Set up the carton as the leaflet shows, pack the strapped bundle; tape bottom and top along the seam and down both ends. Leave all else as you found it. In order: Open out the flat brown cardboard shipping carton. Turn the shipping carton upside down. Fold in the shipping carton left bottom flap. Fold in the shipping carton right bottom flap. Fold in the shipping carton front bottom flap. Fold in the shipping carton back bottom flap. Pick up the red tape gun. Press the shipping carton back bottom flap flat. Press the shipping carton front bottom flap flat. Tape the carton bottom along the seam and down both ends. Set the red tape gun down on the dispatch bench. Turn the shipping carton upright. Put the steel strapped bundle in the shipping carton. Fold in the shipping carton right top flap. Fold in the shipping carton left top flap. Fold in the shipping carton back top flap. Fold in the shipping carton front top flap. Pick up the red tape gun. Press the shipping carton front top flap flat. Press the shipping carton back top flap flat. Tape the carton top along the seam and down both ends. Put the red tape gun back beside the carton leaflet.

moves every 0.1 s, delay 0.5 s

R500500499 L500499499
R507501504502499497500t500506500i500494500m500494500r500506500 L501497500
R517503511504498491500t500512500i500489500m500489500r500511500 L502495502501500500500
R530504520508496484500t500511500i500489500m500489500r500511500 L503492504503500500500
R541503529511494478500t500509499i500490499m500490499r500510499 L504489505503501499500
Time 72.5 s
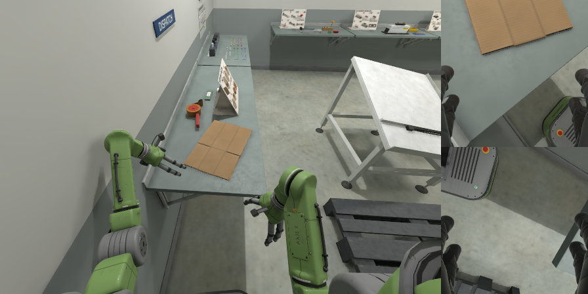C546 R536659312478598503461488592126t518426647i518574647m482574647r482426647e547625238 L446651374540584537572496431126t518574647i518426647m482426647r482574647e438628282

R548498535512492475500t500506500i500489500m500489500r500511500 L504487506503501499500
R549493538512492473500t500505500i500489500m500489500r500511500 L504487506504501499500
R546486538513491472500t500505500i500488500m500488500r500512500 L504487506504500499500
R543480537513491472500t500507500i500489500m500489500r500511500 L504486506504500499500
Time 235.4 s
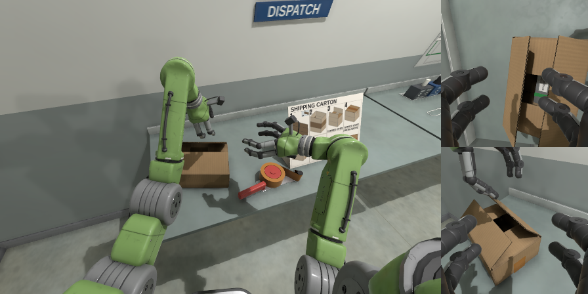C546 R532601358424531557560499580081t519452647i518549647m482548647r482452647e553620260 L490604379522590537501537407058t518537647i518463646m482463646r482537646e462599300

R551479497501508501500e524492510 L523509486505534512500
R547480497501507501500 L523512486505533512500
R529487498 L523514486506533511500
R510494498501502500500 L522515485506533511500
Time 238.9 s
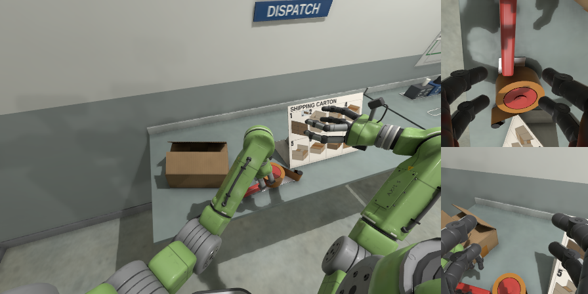C546 R575583356437525573576500565081t519452647i518549647m482548647r482452647e570614267 L538643348519595524456487589057t518536647i518463646m482463646r482537646e484625283

L501524500494500505500t500494500i500505500m500505500r500495500
L499525499t500494500i500505500m500505500r500495500
L499521498t500494500i500504500m500505500r500495500
L499514499t500494500i500504500m500505500r500495500
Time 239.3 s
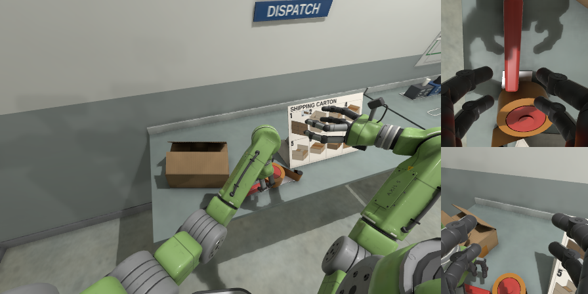C546 R575583356437526573576500565081t519452647i518549647m482548647r482452647e570614267 L539653349508599509457495590045t518530647i518469646m482469647r482531647e488619288

L499507499t500494500i500504500m500505500r500495500
Lt500494500i500504500m500505500r500495500
Lt500500499i500504500m500505500r500495500
Li500504500m500501500r500495500
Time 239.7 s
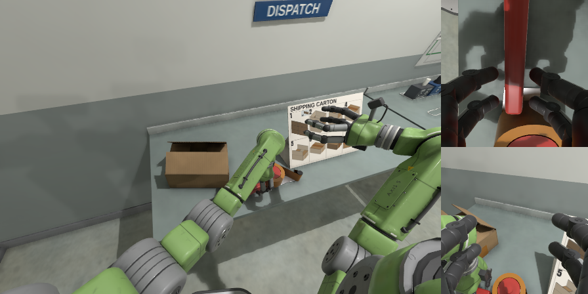C546 R575583356437525573576500565081t519452647i518549647m482548647r482452647e570614267 L540664349500600499457501590031t518522647i518475646m482475647r482525647e491615291

Li500499500r500495500
Lt500494499i500506498m500507498r500494498
Lt500485495i500520492m500521492r500480491
Lt500477489i500532484m500533483r500469482
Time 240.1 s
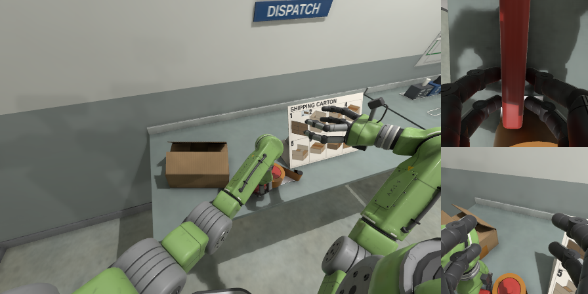C546 R575583356437526573576500565081t519452647i518549647m482548647r482452647e570614267 L540668350500600500457500590020t518516647i518480646m482480647r482519647e491616291

Lt500476488i500534482m500535481r500467481
L499497499
L499495499
L499492499
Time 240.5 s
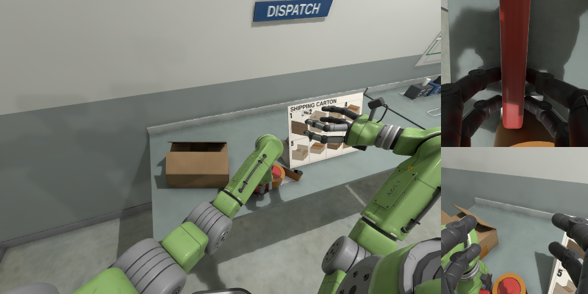C546 R575583356437525573576500565081t519452647i518549647m482548647r482452647e570614267 L540668350500600500457500590019t518516646i518481646m482482647r482516647e491616291

L499490499501500500500
L499488499505500499500
L500486498509501499500
L499485497513500498500
L498483498516499496500
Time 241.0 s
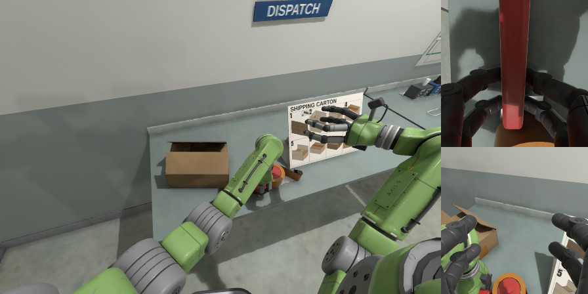C546 R575583356437525573576500565081t519452647i518549647m482548647r482452647e570614267 L540668350500600500457500590016t518514646i518483646m482483646r482515646e491616291

L497480498519498492500
L497477498521497488500
L496476500521494483500
L495475501519491479500
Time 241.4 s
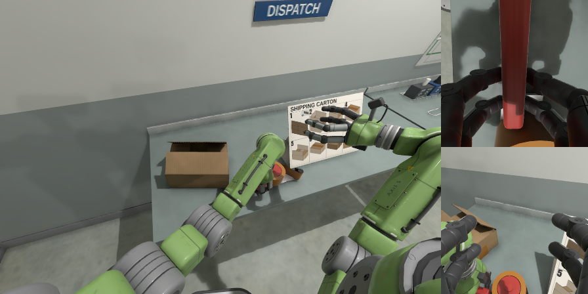C546 R575583356437526573576500565081t519452647i518549647m482548647r482452647e570614267 L540665349500600503458497590016t518514646i518483645m482483646r482515646e491618288

L494473502516489475500
L494472503512489473500
L494472504508489472500
L495473504505489471500
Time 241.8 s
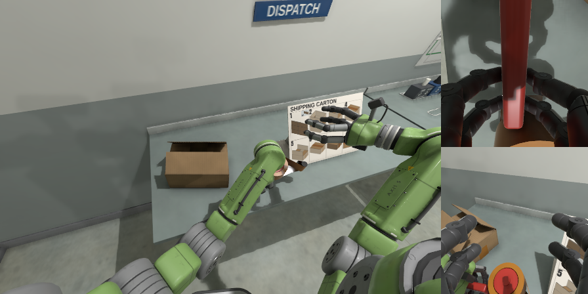C546 R575583356437525573576500565081t519452647i518549647m482548647r482452647e570614267 L540656350510595530454477586016t518514646i518483645m482483646r482515646e485628279

L495472505501488471500
L494472505498488471500
L495472505496489471500
L494472505495489471500
